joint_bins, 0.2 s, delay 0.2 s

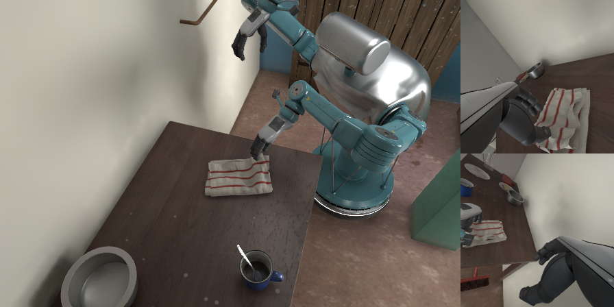R joints 161 40 -73 104 -79 109 -114, 500 -172 296, 0 0 -100, 100 0 0, 60, tips 15 9 124, 21 84 126, 4 84 125. L joints 148 23 -99 119 68 -97 118, 601 79 107, 28 -2 -96, -89 -39 -25, 35, tips 15 -22 124, 21 -72 125, 4 -72 125. Torso joints 23. Camera 925 627 903, -23 -58 -78, -90 43 -5

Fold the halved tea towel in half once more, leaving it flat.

128 128 128 128 128 128 128 159 128 128 128 128 128 128 128 128 128 135 108 111 142 114 114 151 95 128 128 128 128 128 128 128 128 128 128
